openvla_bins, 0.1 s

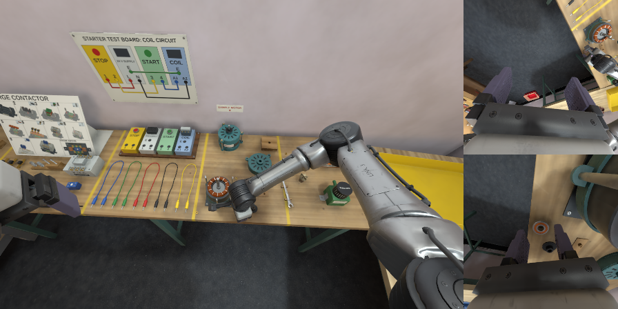R 31 229 723, 0 59 81, -32 -77 56, 46. L -287 101 260, 0 59 81, 80 -49 35, 94. Base. Camera 763, 0 -59 -81

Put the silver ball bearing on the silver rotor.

129 131 133 128 128 128 126 128 128 128 128 128 128 255 128 128 128
